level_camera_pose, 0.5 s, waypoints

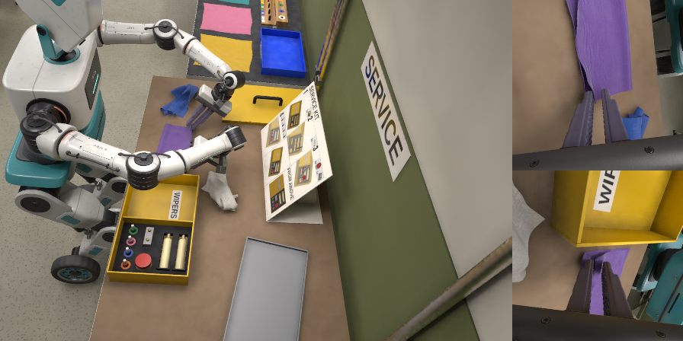R -113 1099 893, -64 76 12, -77 -63 -7, 14. L -102 1098 1107, -55 84 -5, -84 -54 5, 14. Base. Camera 1131, 10 77 63, 99 -13 0
R472775473436576512423437493014 L475774527445584495416446505014 B500500500

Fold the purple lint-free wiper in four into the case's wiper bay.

R474767475461591514408461496033 L476767527466594491406467504033
